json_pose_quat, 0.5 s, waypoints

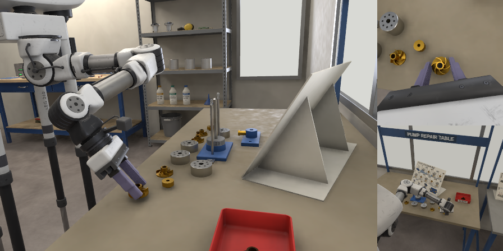R 754 -93 26, 47 34 -82, 60 -80 0, 44. Base. Camera 1200 -474 322, -59 76 -26, 80 60 -5
{"arm": {"position": [0.754, -0.093, 0.026], "rotation": [0.093, -0.905, -0.299, -0.289], "gripper": 0.044}, "base": [0.000, 0.000, 0.000]}

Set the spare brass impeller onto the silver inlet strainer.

{"arm": {"position": [0.753, -0.051, 0.152], "rotation": [0.080, -0.917, -0.262, -0.290], "gripper": 0.034}}
